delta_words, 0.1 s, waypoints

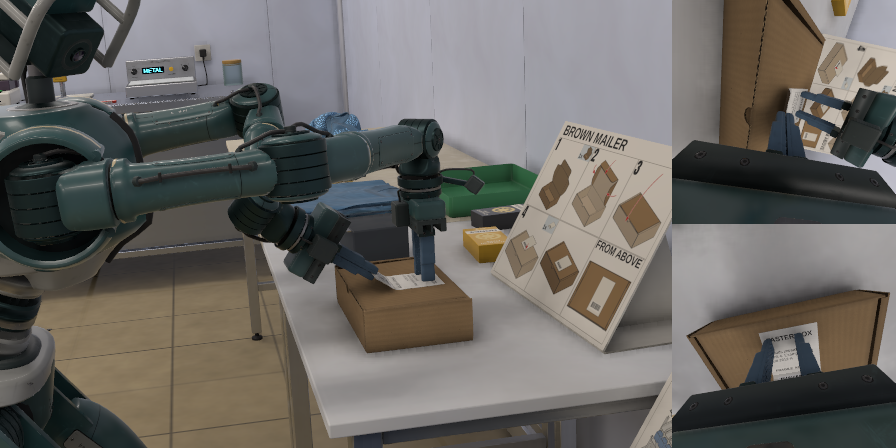R 112 425 1446, 0 100 0, 18 0 -98, 30. L 22 413 1424, 79 57 23, 57 -82 9, 0. Base. Camera 1302, -2 23 97, 100 7 0

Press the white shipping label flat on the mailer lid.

R right 1 down 6 tipaway 0 L away 1 tipaway 0 B500500500
